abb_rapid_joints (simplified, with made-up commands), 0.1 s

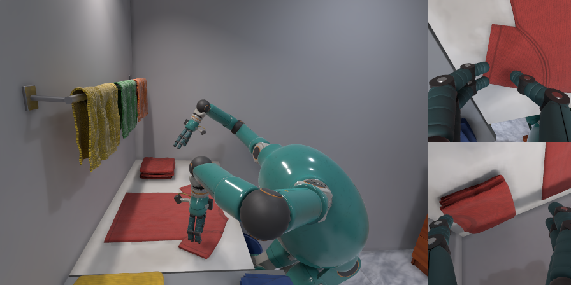R joints 44 100 22 110 98 -90 -37, 504 -384 970, 46 11 -88, 24 94 24, 126, tips 0 -75 146, 12 74 147, -12 74 147. L joints 135 78 -88 125 -73 83 -35, 428 171 842, 0 0 -100, -34 -94 0, 28, tips 0 23 146, 12 -22 147, -12 -22 147. Torso joints 297. Base. Camera 473 824 1356, -11 -95 -29, -99 10 6
T_ROB_R: MoveAbsJ [43.8,100.3,22.0,110.4,98.3,-90.1,-37.3], v10, fine, tool0;
T_ROB_R: g_MoveTo 126.1;
T_ROB_R: Set_thumb [0.0,-74.9,145.6];
T_ROB_R: Set_index [11.5,73.6,146.7];
T_ROB_R: Set_middle [-11.5,73.6,146.7];
T_ROB_L: MoveAbsJ [134.8,77.8,-88.0,125.1,-73.3,83.4,-35.2], v10, fine, tool0;
T_ROB_L: g_MoveTo 27.8;
T_ROB_L: Set_thumb [0.0,23.3,145.7];
T_ROB_L: Set_index [11.5,-21.7,146.6];
T_ROB_L: Set_middle [-11.5,-21.7,146.6];
Set_torso [296.7];
Set_base [0.0,0.0,0.0];

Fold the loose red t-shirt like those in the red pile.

T_ROB_R: MoveAbsJ [53.3,98.3,12.4,111.4,98.9,-90.1,-35.7], v400, fine, tool0;
T_ROB_L: g_MoveTo 28.4;
T_ROB_L: Set_thumb [0.0,23.9,145.2];
T_ROB_L: Set_index [11.5,-22.0,147.0];
T_ROB_L: Set_middle [-11.5,-22.0,147.0];
